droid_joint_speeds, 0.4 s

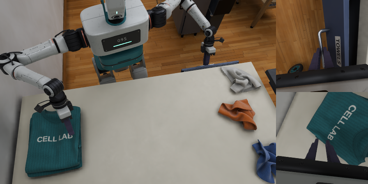R joints 123 78 -110 122 -99 84 119, 460 -381 950, 41 -12 -90, -89 -26 -38, 28. L joints 106 133 -126 107 -92 50 52, 227 571 697, 42 -8 -90, 89 -16 43, 12. Torso joints 278. Base. Camera 830 -144 1871, -44 14 -89, 34 94 -2

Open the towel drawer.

[0.00, 0.00, 0.00, 0.00, 0.00, 0.00, 0.00, 0.78, -0.11, 0.19, 0.08, -0.01, 0.13, 0.02, -0.27, 0.99, 0.000, 0.000, 0.000, 0.000]
